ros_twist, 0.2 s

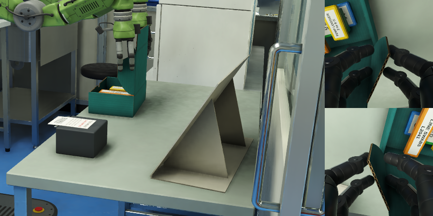R 575 -132 980, 10 2 -100, -31 95 -1, 14, tips 19 -16 147, 18 15 146, -18 16 147, -18 -15 146. L 559 129 980, 10 -2 -100, 21 98 0, 15, tips 18 16 147, 18 -14 146, -18 -17 147, -18 14 147. Base. Camera 1011 -1759 1342, -18 94 -29, 98 20 6

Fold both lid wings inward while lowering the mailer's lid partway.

right_twist: {linear: {x: -0.024, y: 0.036, z: -0.003}, angular: {x: 0.01, y: -0.36, z: -1.18}}
right_gripper: {position: 0.010}
right_thumb: {thumb_x: -0.002, thumb_y: 0.005, thumb_z: -0.003}
right_index: {index_x: 0.000, index_y: 0.000, index_z: 0.000}
right_middle: {middle_x: 0.000, middle_y: -0.006, middle_z: -0.006}
right_ring: {ring_x: 0.000, ring_y: 0.000, ring_z: 0.000}
left_twist: {linear: {x: -0.017, y: -0.040, z: 0.001}, angular: {x: 0.01, y: -0.36, z: 1.21}}
left_gripper: {position: 0.011}
left_thumb: {thumb_x: 0.002, thumb_y: -0.005, thumb_z: -0.002}
left_index: {index_x: 0.000, index_y: 0.000, index_z: 0.000}
left_middle: {middle_x: 0.000, middle_y: 0.007, middle_z: -0.002}
left_ring: {ring_x: 0.000, ring_y: 0.000, ring_z: 0.000}
cmd_vel: {linear: {x: 0.000, y: 0.000}, angular: {z: 0.00}}
